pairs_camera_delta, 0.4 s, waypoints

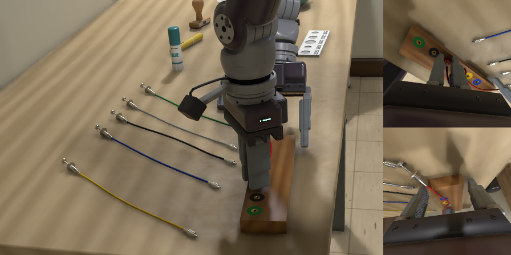R 135 19 994, -2 99 -11, 98 0 -21, 80. L 90 67 870, 10 89 44, -29 -40 87, 16. Camera 489, -10 -89 -44

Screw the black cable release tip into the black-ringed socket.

R: position x=-1 y=-6 z=-2 rotation rx=+0.0 ry=-0.1 rz=+0.1 | L: position x=-1 y=-6 z=-2 rotation rx=+0.1 ry=-0.1 rz=+0.0 grip=+5
